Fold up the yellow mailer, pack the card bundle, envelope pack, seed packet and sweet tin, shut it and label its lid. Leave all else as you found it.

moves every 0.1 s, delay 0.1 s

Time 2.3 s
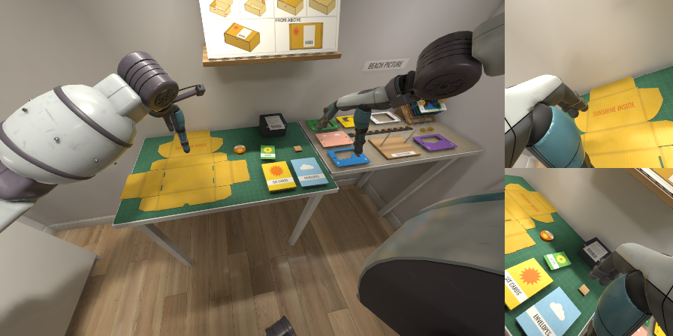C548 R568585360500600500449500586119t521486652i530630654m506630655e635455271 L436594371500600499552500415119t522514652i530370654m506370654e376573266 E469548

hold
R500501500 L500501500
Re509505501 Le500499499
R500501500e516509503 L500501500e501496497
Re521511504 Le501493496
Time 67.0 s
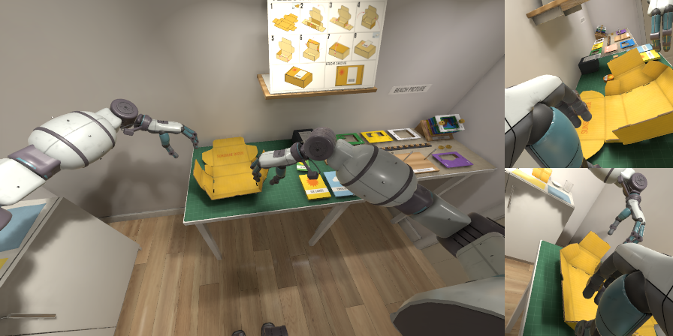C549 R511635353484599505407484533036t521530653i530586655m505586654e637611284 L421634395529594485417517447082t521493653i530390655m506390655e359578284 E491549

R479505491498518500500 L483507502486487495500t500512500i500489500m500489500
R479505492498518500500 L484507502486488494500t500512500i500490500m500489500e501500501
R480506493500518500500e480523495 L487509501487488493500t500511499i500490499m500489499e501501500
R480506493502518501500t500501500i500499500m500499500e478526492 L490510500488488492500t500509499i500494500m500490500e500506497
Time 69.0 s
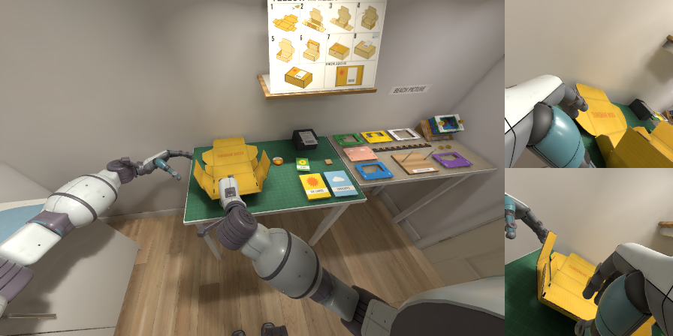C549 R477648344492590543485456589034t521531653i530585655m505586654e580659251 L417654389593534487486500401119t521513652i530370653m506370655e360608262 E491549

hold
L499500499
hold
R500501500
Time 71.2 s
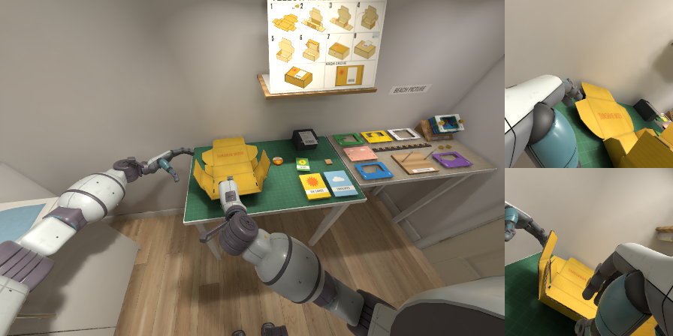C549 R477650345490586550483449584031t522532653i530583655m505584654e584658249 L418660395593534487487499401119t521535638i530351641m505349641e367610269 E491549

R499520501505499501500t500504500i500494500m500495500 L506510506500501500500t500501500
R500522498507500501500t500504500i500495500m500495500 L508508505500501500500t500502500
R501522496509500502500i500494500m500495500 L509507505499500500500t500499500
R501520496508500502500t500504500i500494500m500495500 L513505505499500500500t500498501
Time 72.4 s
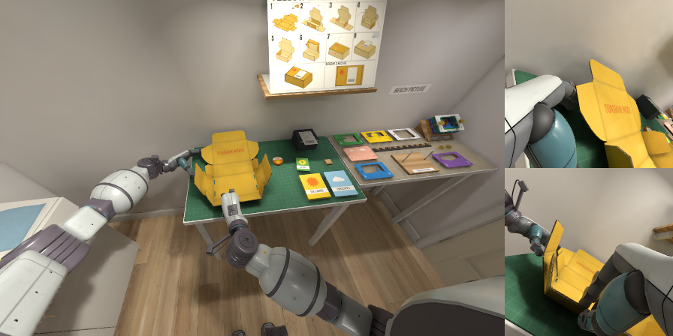C549 R476664345488580559484440578001t521544653i530565655m506566655e589658241 L436666403593532484484497401119t521529642i530355644m505354645e378614279 E491549

R499497505491500498500e495499517 L516501498
R498495508487500497500t502521492i500483493m500495498e489500524 L510499494501500500500
R498494510483500496500e484500530 L505501490
R497494511480500496500e479499534 L503500488501500500500
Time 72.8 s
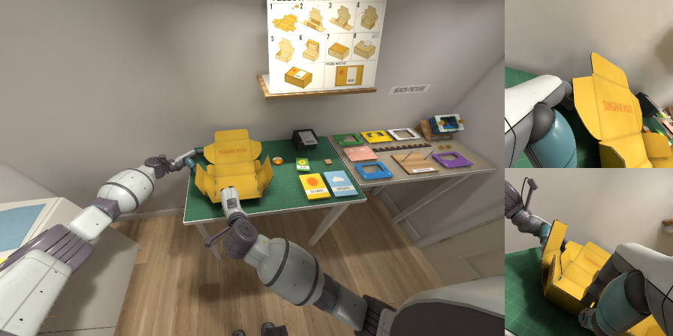C549 R476662348490588546483453586000t522547652i531565655m506565653e584658251 L443667402593533484484497401119t521529642i530356644m505355645e378616277 E491549

R497494512480500496500 L504498487
R497495512480499496500 L505500483501500500500
R497496511480499495500 L505500479502499500500
R497497512480500495500 L506498475502498500500e482501474
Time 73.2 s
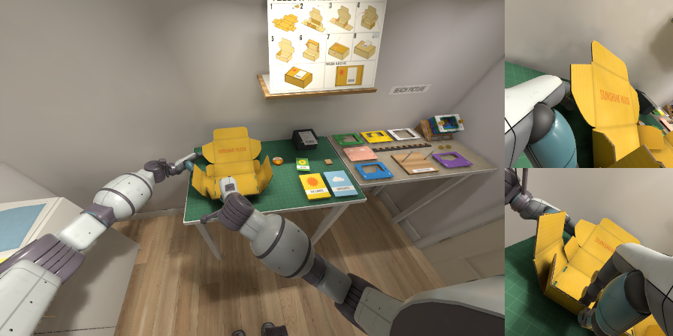C549 R475661351495598520480480596000t522546652i532565655m506564653e574657264 L445667396593534485484499401119t521529642i530355644m505355645e374617270 E491549

R497498512480500496500e476491538 L506498472502498500500e481500473
R497498512480500496500e486484546 L507497472502498500500i500499500
R497499513481500496500e488482546 L508497472503498501500
R497500513482500496500m500497499e490481542 L508496473503498503500
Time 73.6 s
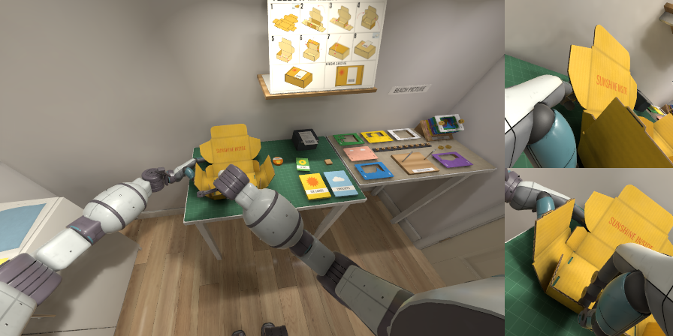C549 R475660354500600495480505598000t522545653i531564655m506564653e568653277 L448666386593535488487501401119t521529642i530355644m505355645e368617262 E491549

R498501510485500496500e494482536 L507498473503498504500i501501500
R499501506490500498500e500485525 L507497477503497503500t501500500
R499502503e504490515 L508499480502496502500
R500501502499500500500e507493510 L508497482501496502500i501502501
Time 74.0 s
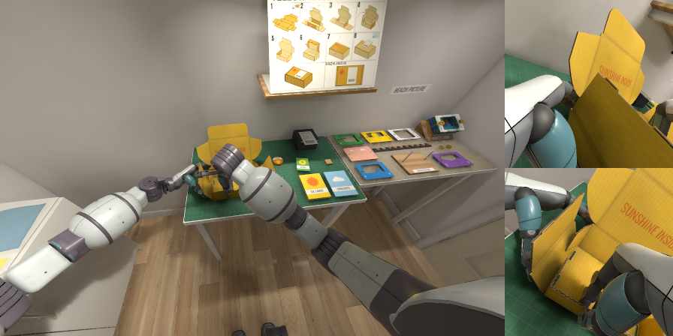C549 R474659357505596474480526594000t522545653i531563655m506564653e566646291 L450665375592539493491505401119t521529642i529354643m505355645e361615251 E491549

R500502501e506495508 L508497485500495502500t501498502i501501501m500502502
Re504497505 L507498492499493501500t501497503m500505504
R500502501500500500500 L506499498498492500500t501500500
L507498501498491499500t500496501i500506503m500501500
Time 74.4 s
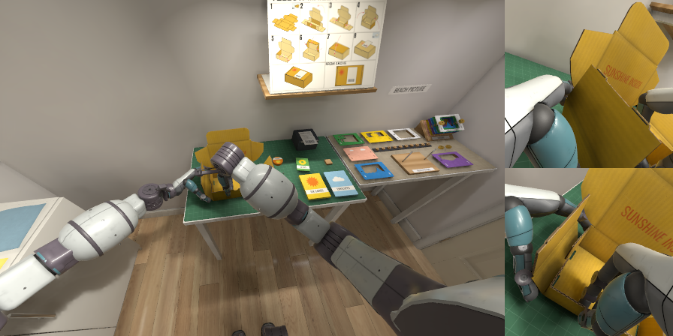C549 R474659357505596473480527594000t522545653i531563655m506564653e568644294 L453664370591541502500504400119t521528643i530352642m506357647e356612245 E491549

L507498502498491499500t500489504i500511505m500502499
L507498501498491500500t501480507i500515506m500505500
L506498501498491500500t501481506
Rt502523491m500498499 L504499502t502483505i500510504m500504501
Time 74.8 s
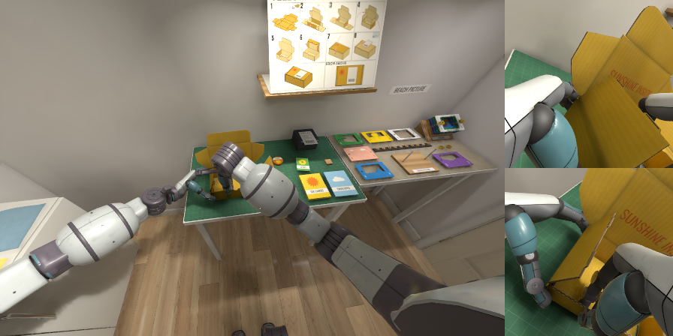C549 R474659357505596473480527594000t522545653i531564655m506564653e568644294 L455663370591541512513501401119t520522646i529360646m506361648e354608245 E491549

R499502500 Li500508503m500503501
Lt504487504i500509503m500504501
Lt504487504i500510504m500504502
Rt502521493i498485494 Lt504487504m500504502
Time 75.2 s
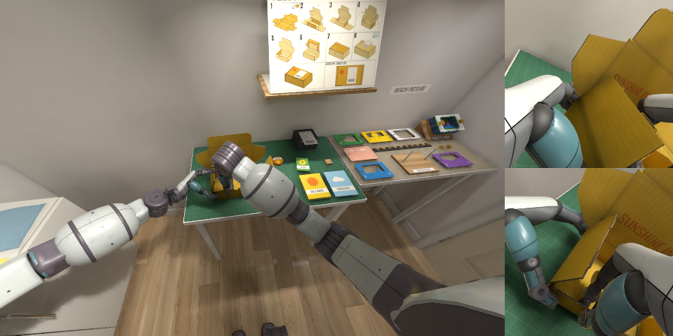C549 R474659358505596473481527594000t522545653i531564655m506564653e568644294 L456663370590540515517500401119t519517648i529363647m506364649e353606246 E491549

Rt501509497i499493497m500499499 Lt504488504i500509504
Rt500499500i500500499m500501500 Lt504491503i500507503m500503501
Ri500501500 Lt504494501i500505502m500502500
Rm500501500 Lt503497500i500503501m499500500
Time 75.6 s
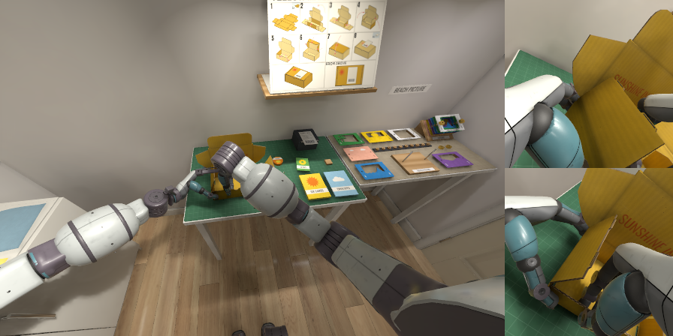C549 R474659358505596473480527594000t522544653i532564655m506565653e568644294 L456663371590540515516500401119t520517648i529362647m506364650e353606246 E491549

Rt501500500i500501500m500501500 Lt502500499i500502501
Rt501498500i500501500m500502500 Lt501502499
Rt500494500i500506499m500508500 Lt501500500
Rt500490500i500513499m500512501 Lt501498501i500504502m500501501
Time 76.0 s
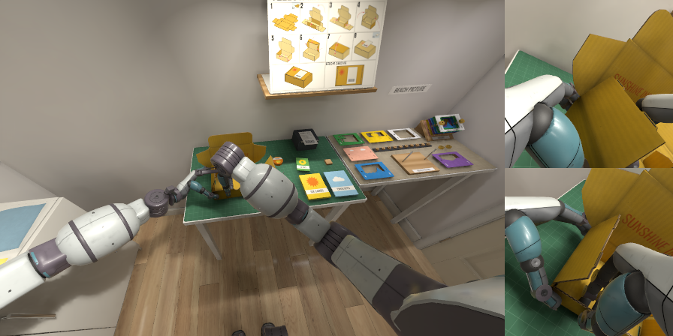C549 R474659358505596473480527594003t522543653i532567655m506566653e568644294 L456663371590540516517500401119t522519647i529360647m505364649e353606246 E491549

R500500500i498515499m500511501 Lt500496502m501500500
Rt500496500i498509500m500507501 Lt500495502i500505503m501501501
Rt499500500 Lt500496502
Rt500502500i500499501 Lt500498501i500504502
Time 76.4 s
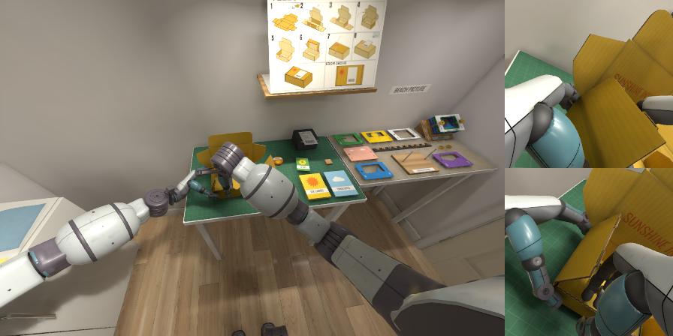C549 R474660358505596473480527594026t522534653i530581654m505579654e568644294 L456663371590541516517500402119t522519648i530360647m506364650e353606247 E491549

Lt500499500i500503501
Lt500500499i500502501m500499500
Lt500501500
Lt500501500i500502501m500498500
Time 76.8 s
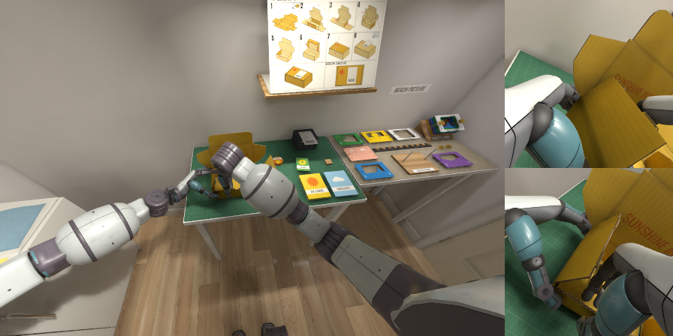C549 R474660358505596473480527594024t522536653i530580655m505580654e568644294 L456663371590541516517500402119t522521647i530359647m506364651e353606247 E491549

Li500502501m500498499
hold
hold
R501500501 Lt500500499
Li500502500
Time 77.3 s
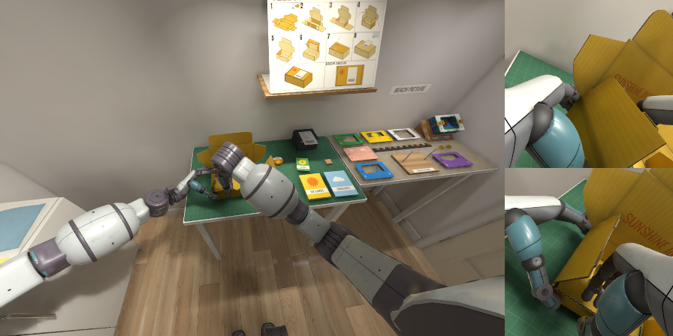C549 R474660358505596473480527594024t522536653i530580655m505580654e568644294 L456663371590541516517500402119t522523647i530359647m506362650e353606247 E491549

hold
Lt500498501i500502501
Lt500494503i500504502m500502501
R500495499t500497501i500503500m500503500 Lt500489504i500508503m500504501
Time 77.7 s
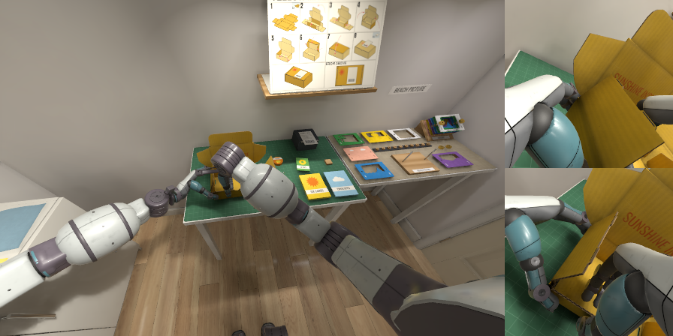C549 R474660358505596473480527594024t522536653i530580655m505580654e568644294 L456663371590541516517500402119t521523646i530358647m506362650e353606247 E491549

R503480496 Lt500480506i500514505m500507502
R507467495502499501500t500498500 Lt500474506i499517505m500509501
R510466497506496502500 Lm500508501
R512472500509494502500 L500501499m500508501
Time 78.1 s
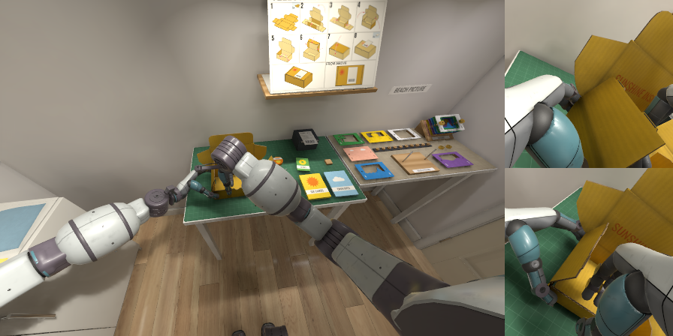C549 R476650356504597476479525595029t521533653i530583655m505583654e569643296 L456663371590540516517500402119t521517648i529363648m506365651e353606247 E491549

R514477502511494502500
R512481502511494503500
R507490501507496502500 Lm500509501
hold
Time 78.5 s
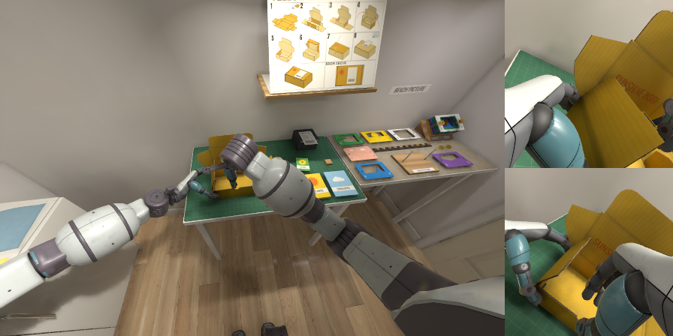C549 R481641358502600492470509595030t521533653i530583655m505583655e577641296 L456663371590541516517500402119t521515649i529363648m506365651e353606247 E491549

hold
hold
hold
hold
L501500501
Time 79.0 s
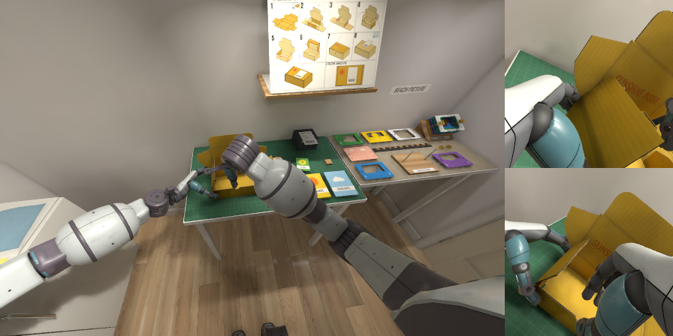C549 R481641358502600492469508595030t521533653i530583655m505583655e579641296 L456663371590540516517500402119t522515649i529362647m506365650e353606246 E491549

Lt499482503i500514505m500511502
hold
hold
hold
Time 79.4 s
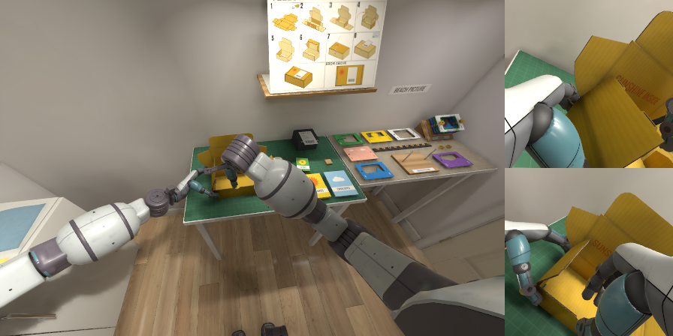C549 R481641358502600492469508595030t521533653i530583655m505583655e579641296 L456663371590540516517500402119t522515649i529362647m506365651e353606247 E491549

Rt500495501i499507501m500496497
Rt500481503i497522503m501481483
Rt500467502i494532501m502472462 Lt499484503
Rt500464499i493537497m503478448
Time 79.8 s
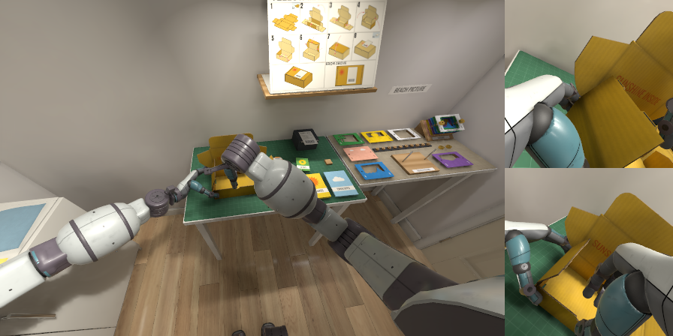C549 R481641358502600492469508595037t521527655i529592657m506575649e579641296 L456663371590540516517500402119t522515649i529362647m506365651e353606247 E491549

Rt500471496i494525495m502492460
Rm501500480
Ri499504499m500501493
Rm500500497 Lt498484503m500512502
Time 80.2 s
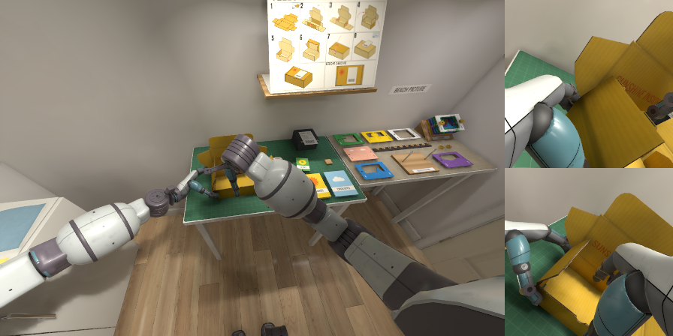C549 R481641358502600492469508595083t521488652i522629653m509555596e579641296 L456663371590540516517500402119t521515649i529362647m506365651e353606247 E491549

R502499501500499500500t500505501i500498500
R513494505503493501500t500509502i500495502
R524489509506486502500t500512501i500493502
R531487511507482502500t500511500i500491501
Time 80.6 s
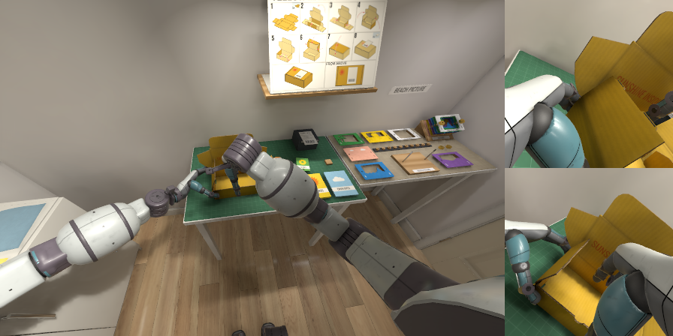C549 R484639359502600495463505593077t521493653i522626654m509555593e587639295 L457663371590540516517500402119t521515649i529362647m506365651e353606247 E491549

R533487512507481502500t500510500i500489501
R532487512507481502500t500510500i500490500e550480494
R531487512507482502500t500511500i500490500e549478493
R531487512508482502500t500511500i500490500
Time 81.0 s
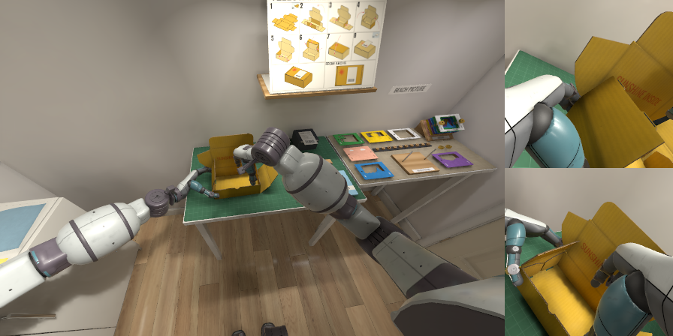C549 R495635364500600505442496581059t521505653i522614655m509555593e601633294 L456663371590540516517500402119t521515649i529362647m506365651e353606247 E491549

R531488511507481502500t500511500i500489500 Lt498485503i501514505
R532490512507481503500t500510500i500489500
R532493512506481503500t500502500i500490500
R531497512505481502500t500504499i500494499m500500499
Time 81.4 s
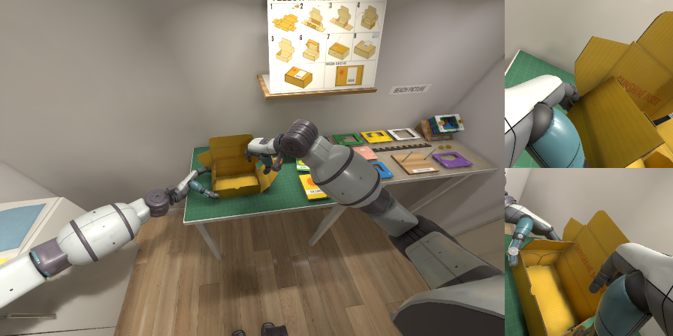C549 R508629369495599515422486562039t521518653i522601655m509555593e620624290 L456663371590540516517500402119t521515649i530362648m506365651e353606247 E491549

R531499514505481502500t500498500i500499500m500499500
R530503514504481503500t500502500i500499500
R530506514504481503500t500506499i500492499m500500499
R530508514503481502500t501516498i502482497m500500496e513489495
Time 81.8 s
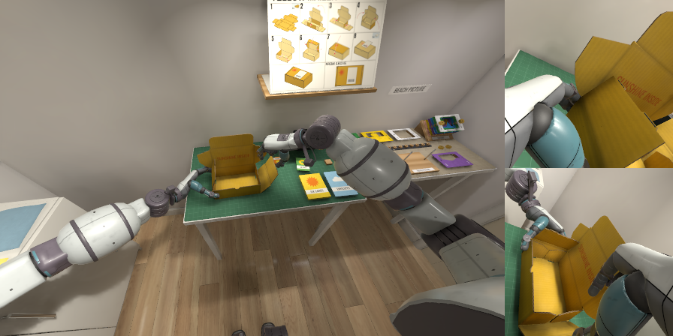C549 R521629374487597521409480536035t521519653i522596655m509554593e634614286 L456663371590540516517500402119t521515649i530362648m506365651e353606247 E491549

R529509514503481502500t500500501i499500500m500501500e507494498
R528509514503481502500t500495501i499507501m500500502e502497501
R529509514504480502500
R529509514504480502500
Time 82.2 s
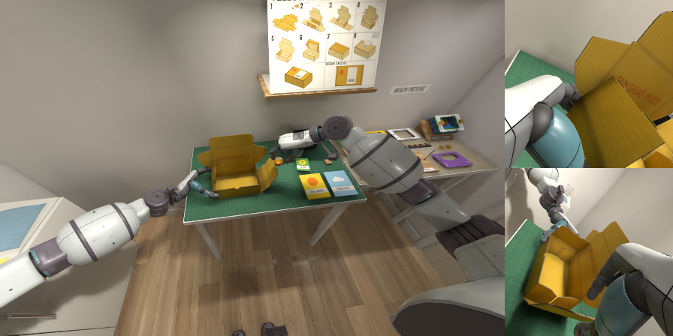C549 R533632380478595521403475509027t522525653i522590654m509554592e638610285 L456663371590540516517500402119t521515649i530362648m506365651e353606247 E491549

R526511513503482502500
R519517510502485501500i500501500
R510524507501489500500
R501533503
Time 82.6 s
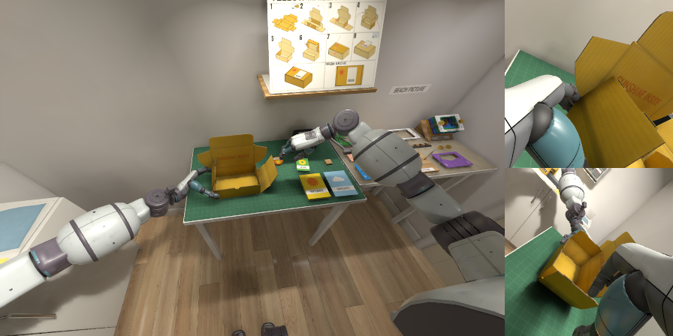C549 R543636386469593520406472482032t522522653i522594654m509554593e635611287 L456663371590541516517500402119t521515649i530362648m506365651e353606247 E491549

R495536500500498499500
R495525498 Lt499485503i500513505
R498508499
hold
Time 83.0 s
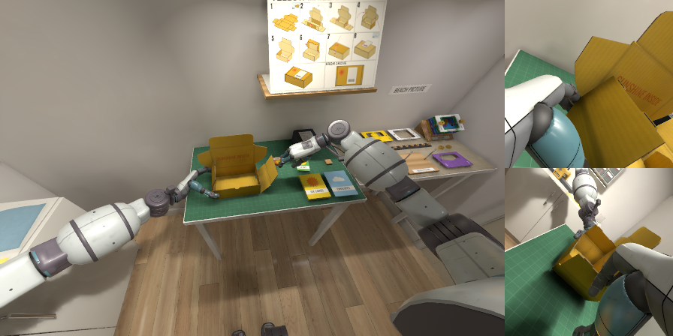C549 R543649386468593518407472477032t522521653i522594654m509554593e631615287 L456663371590540516517500402119t521516649i530362648m506365651e353606247 E491549

hold
R495501499500501499500
R489501498
R477495496500499503500
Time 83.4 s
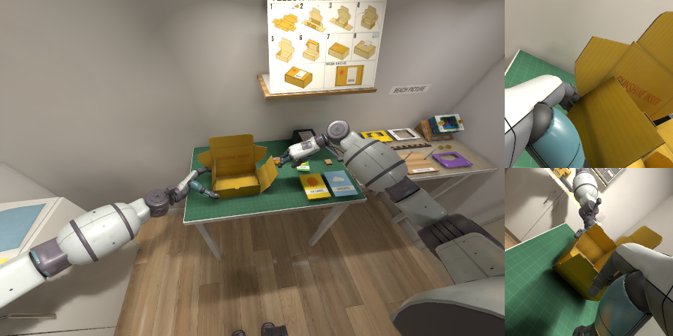C549 R541649386469593518406473478032t522521653i522594654m509554593e630616288 L456663371590540516517500402119t521516649i530361648m506365651e353606247 E491549

R467490495499498507500
R461489494499499506500
R459490493e486506509
R459493493500500499500
